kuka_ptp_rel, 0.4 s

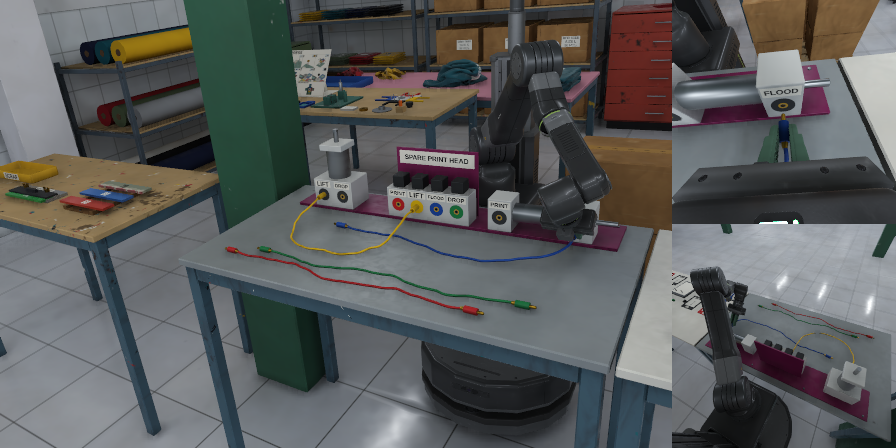R joints -37 55 61 27 103 34, 420 326 60, -74 0 -68, 1 100 0, 14. Torso joints 423. Base. Camera 1736 579 684, -75 -53 -40, -54 83 -11

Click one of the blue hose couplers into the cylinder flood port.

PTP_REL {A1 -1.19, A2 -1.80, A3 3.45, A4 0.40, A5 -2.49, A6 0.00}
GRIP(0.3)
